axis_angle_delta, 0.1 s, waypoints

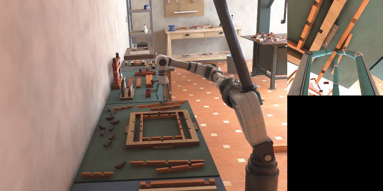R 477 -531 52, 0 0 -100, 4 -100 0, 5, tips 0 -13 198, 4 6 196, -4 6 196. Base. Camera 548 1380 710, 3 -96 -29, -100 -1 -6

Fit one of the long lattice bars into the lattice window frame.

position: 0.0 1.0 1.5; rotation: 0.90 -0.43 -0.01 0.9; gripper: 3.0; thumb: 0.0 2.7 -1.1; index: -2.5 -1.9 -1.5; middle: 2.6 -1.9 -1.5
base: 0.0 0.0 0.0
